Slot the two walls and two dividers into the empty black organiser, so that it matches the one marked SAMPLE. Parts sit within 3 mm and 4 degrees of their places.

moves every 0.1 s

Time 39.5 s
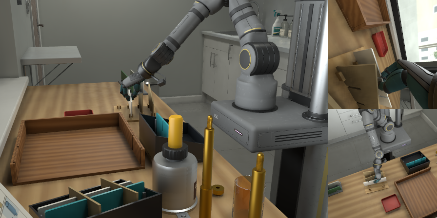C517 R467581557490588546402499480000t513532604i517544606m503545605e554487555

R504449497500501500500e522466443
R506448493500505500500e523469436
R508453490500511500500e521477439
R508467490500520501500
R508479491500528500500
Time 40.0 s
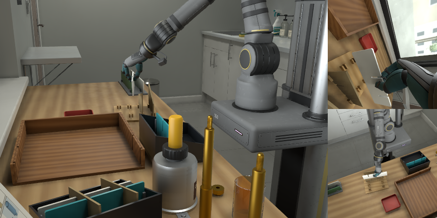C517 R470562554495588547400498493000t513532604i517544605m503545605e562475533

R507487492500534500500
R507491492500537500500
R507493491500537500500
R508494492500537500500
R508495492500537499500e473511514
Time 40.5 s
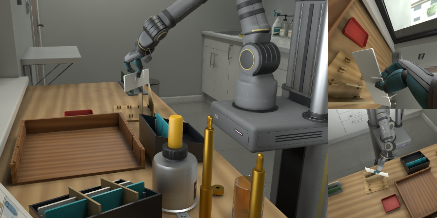C517 R474559551518589543410498543000t513532604i517544605m503545605e558477534

R509497492500538499500e470512512
R509498492501538499500
R509499492501537499500
R509500493501537500500
R510500493500537500500
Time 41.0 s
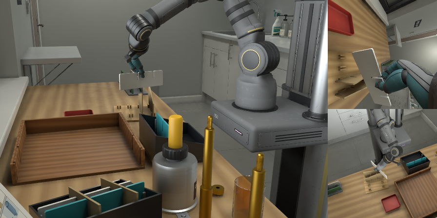C517 R479558547538589527444499583000t513532604i517544605m503545605e546482539

R510500493500537500500
R511500493500537499500
R511500493501537499500
R511500493501537499500
R511499493500537499500e483513500
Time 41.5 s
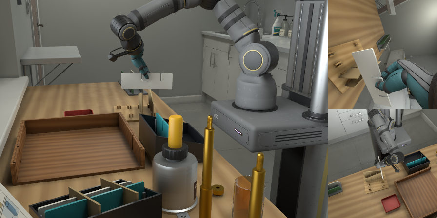C517 R484558543546588505493498600000t513532604i517544605m503545605e536489540

R511499493500537500500e486511500
R511500493500537500500e489510501
R512500492500537500500
R517500488500537499500
R522499484500537499500e503502511
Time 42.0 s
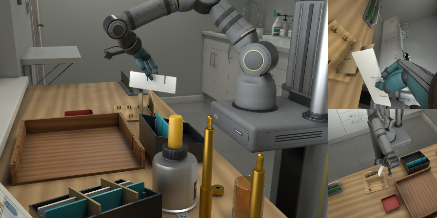C517 R489559539542588481544498590000t513532604i517544605m503545605e532493541

R527499480500537500500e510496511
R531499478500537500500
R533500476500537500500
R534501475499537500500
R533504476499535500500
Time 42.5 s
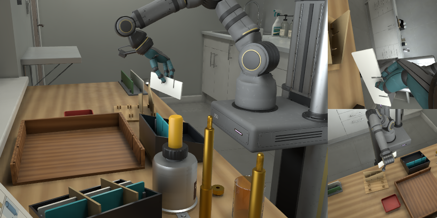C517 R501559529527589462583499556000t513532604i517544605m503545605e538489544

R531508477499531499500
R525514481500522499500
R518518486
R510515492
hold
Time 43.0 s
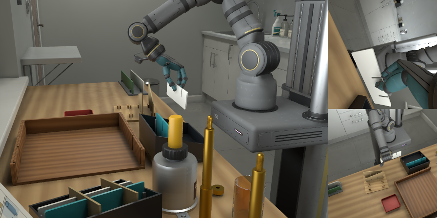C517 R509564522517589457594498534000t513532604i517544605m503545605e545485543

hold
hold
hold
B501503500
B503513500
B507528499
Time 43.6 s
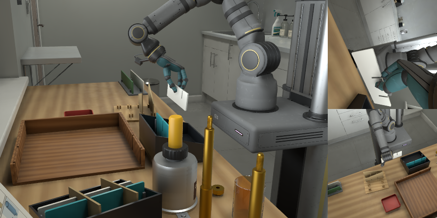C517 R510565519518588456594498534000t513532604i517544605m503545605e545485542

B510542499
B513552498
B514558498
B515560498
B514557498
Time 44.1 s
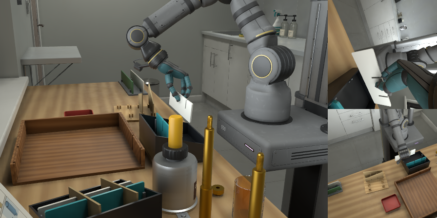C517 R511565490517588457594498534000t513532604i517544605m503545605e546485515

B512550498
B509540499
B506527499
hold
hold
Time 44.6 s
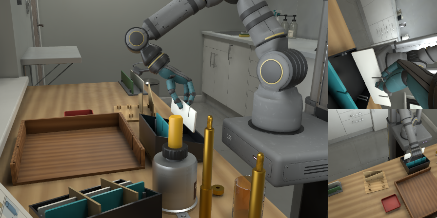C517 R512565475517589457594498533000t513532604i517544605m503545605e547485497

hold
hold
hold
hold
hold
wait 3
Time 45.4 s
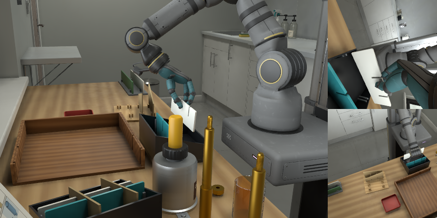C517 R512565476517588457594498533000t513532604i517544605m503545605e547485497

R500505500502501498500
R500511499503501497500
R499515499504502495500
R499515499504502496500
R499513499503502497500
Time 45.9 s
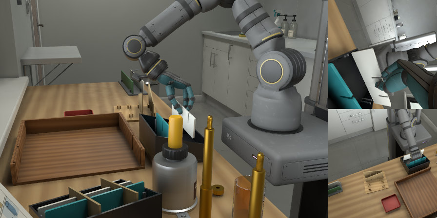C517 R512569476520589460595492531000t513532604i517544605m503545605e543487498

R500511499
R500508498
R501505497
R500506499497500499500
R499507502494500498500
